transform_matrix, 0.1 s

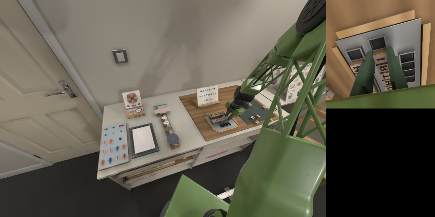R 714 86 22, 0 0 -100, -67 -74 0, 23. Base. Camera 8 236 687, 59 36 -73, 52 -85 0
matrix: 0.745 -0.667 0.001 0.714 -0.667 -0.745 0.000 0.086 0.000 -0.001 -1.000 0.022; gripper: 0.023
base: 0.000 0.000 0.000

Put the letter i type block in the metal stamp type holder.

matrix: 0.745 -0.667 0.000 0.714 -0.667 -0.745 0.000 0.086 0.000 -0.001 -1.000 0.021; gripper: 0.033
